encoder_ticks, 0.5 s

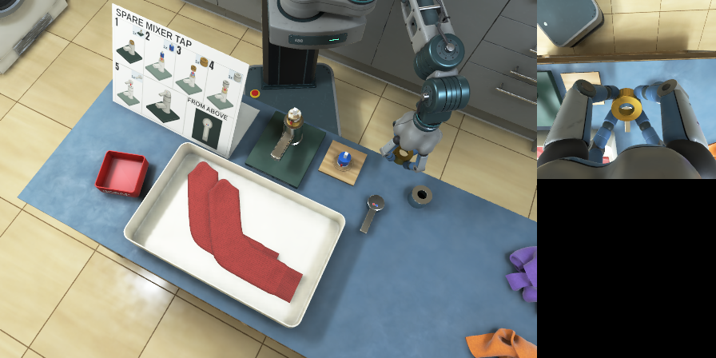R joints -74 66 46 61 2 73 -8, 602 221 135, 0 -1 -100, 97 24 0, 41, tips 0 -30 157, 30 0 157, 0 30 157, -30 0 157. Torso joints 577. Base. Camera 1047 -143 1057, -39 1 -92, 4 100 0
1208,2802,2571,2740,2065,2879,1962,41,0,-30,157,30,0,157,0,30,157,-30,0,157,577,0,0,2048

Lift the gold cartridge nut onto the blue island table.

1189,2826,2687,2771,2047,2734,2336,26,0,-2,143,-9,-1,133,-1,-10,134,10,-1,132,578,0,0,2048
